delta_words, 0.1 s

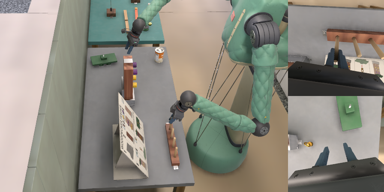R -57 1383 1785, -35 93 -11, -30 0 95, 46. L 218 1417 1178, -35 94 3, -10 0 -99, 12. Camera 1527, 3 72 69, 100 -4 0

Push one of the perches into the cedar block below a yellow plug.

R right 0 L left 10 up 11 away 12 tipnear 2 cw 2 tipleft 3 close 12
